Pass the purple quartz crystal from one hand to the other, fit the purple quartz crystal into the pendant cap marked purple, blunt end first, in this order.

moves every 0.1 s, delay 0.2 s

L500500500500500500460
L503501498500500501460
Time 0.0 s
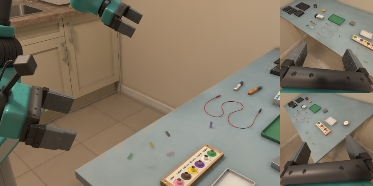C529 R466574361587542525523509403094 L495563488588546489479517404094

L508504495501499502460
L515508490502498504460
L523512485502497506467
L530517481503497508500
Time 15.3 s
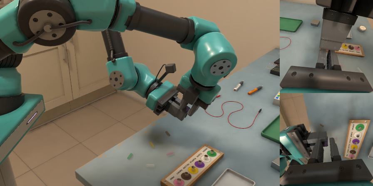C529 R531607424480592532576536445020 L531612425575535444437513423008

hold
hold
hold
hold
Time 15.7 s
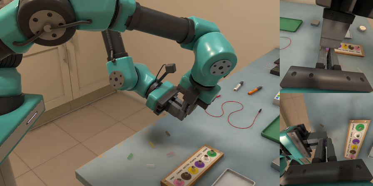C529 R531607424480592532576536445007 L531612425575535444437513423008

L500500500500500500514
hold
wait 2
L498500501
R501499500 L495499504
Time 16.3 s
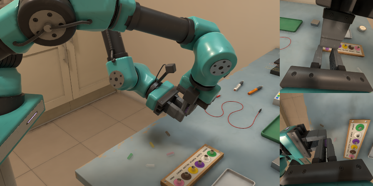C529 R531607424480592532576536445007 L531612425575535444437513423022

R501498498 L491497510
R501498496499499499500 L487495518
R502500492497496496500 L486491527
R503504486495492492500 L488486536
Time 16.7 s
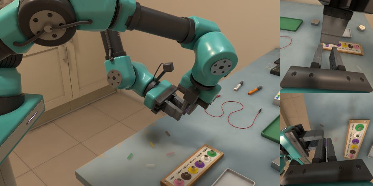C529 R531606423480592532576536445007 L528611429575535444437513423022

R504508480493488489500 L490482542500500500540
R505511476491485487500 L492481543500500500540
R506514474490484486500 L494484537500500500540
R506517474490484485500 L496489526500500500534
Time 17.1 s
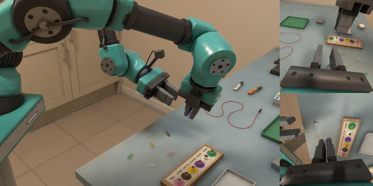C529 R532608418487596524585524452007 L524605442575535444437513423027

R506519474490485485500 L498494515
R506521474489485485500 L499497506
R506522476490486486500
R504521482493488489500 L500500500
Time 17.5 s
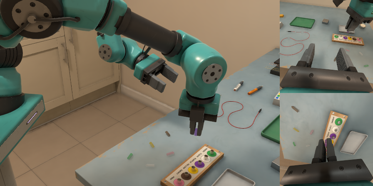C529 R535615407504600509596499473007 L522600454575535444437513423063

R502519488496492493500
R501513494498496496500
R501507499
hold
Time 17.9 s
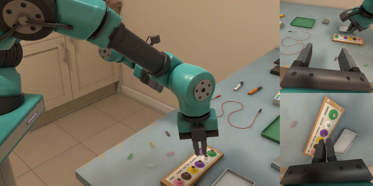C529 R537624398519598500598481491007 L522600455575535444437513423070

hold
hold
R500502501
R500505503
R500508504
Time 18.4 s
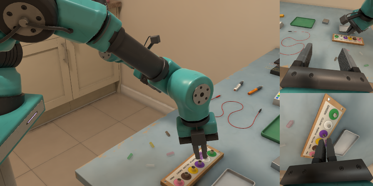C529 R537626398521598500598479492007 L522600455575535444437513423070

R500508504
R500506503
R500503501
R500502500
